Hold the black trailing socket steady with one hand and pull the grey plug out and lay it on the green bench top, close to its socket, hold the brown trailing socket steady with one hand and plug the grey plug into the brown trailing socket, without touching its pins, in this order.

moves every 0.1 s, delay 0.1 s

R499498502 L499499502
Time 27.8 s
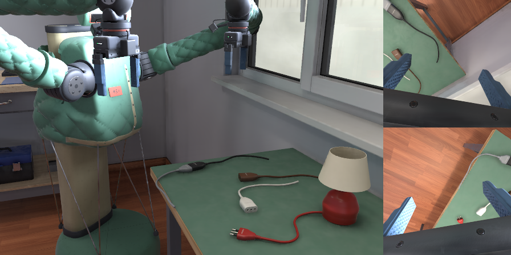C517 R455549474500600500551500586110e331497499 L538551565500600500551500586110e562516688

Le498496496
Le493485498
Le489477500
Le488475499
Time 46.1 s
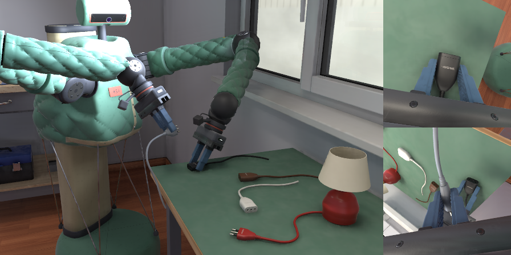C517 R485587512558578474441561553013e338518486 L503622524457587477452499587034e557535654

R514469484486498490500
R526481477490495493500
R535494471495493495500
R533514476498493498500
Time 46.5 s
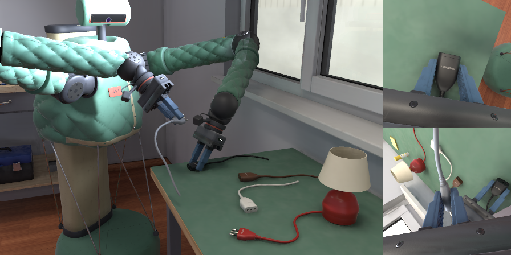C517 R494577504568565465447576539013e337518486 L503622524457587477452499587034e557535654

R523532486499494499500 L500498501
R507542500500496499500e518517489
R494549511e511526487
R487550517e509528488
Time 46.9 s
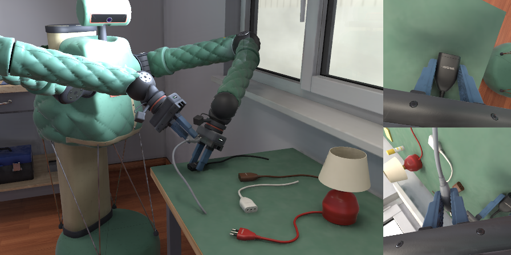C517 R501591499571564469446577534013e345519483 L503622524457587477452499588034e557535654

R487550517e511525489
R489545516e513522491
R491538513e513518492
R494528509e511513494
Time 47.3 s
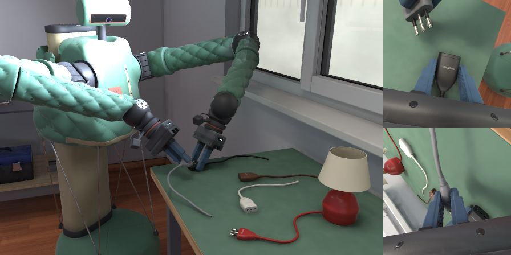C517 R496612505571563470446577534013e348530479 L503622524457587477452499587034e557535654

R497518505e511508496
R498508503e508504498
R499501501e506501499
Re505500499
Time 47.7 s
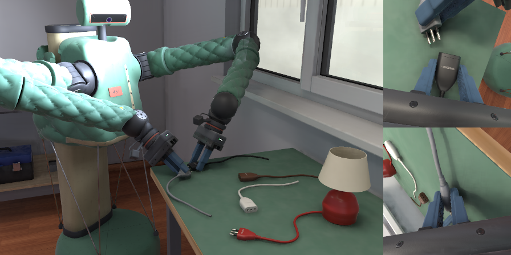C517 R495619507571564470446577534013e350535477 L503622524457587477452499588034e557535654

hold
R499498501500500500510 L500499501500500500519
hold
hold
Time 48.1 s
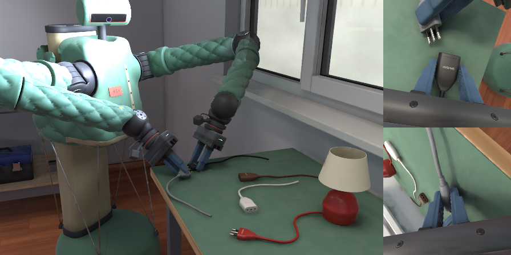C517 R495619507571563470446577534020e350535477 L503622524457587477452499588036e557535654

R499500502
R498499502500500501505 L500497502
R494495504 L503491503
R489490506500500501508 L507484505
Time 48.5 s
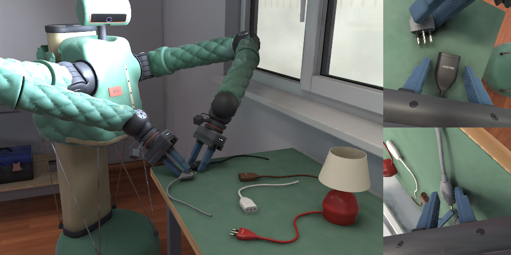C517 R495618507571563469446577534026e350535477 L503621524457587477452499588053e557535654

R487484507501500502500 L514476505500501500500
R488484506503500504504 L522473502500503500500
R494489502507499508500 L533480493499507500500e501513494
R500496499510499512504 L539492484499510500503e498523482
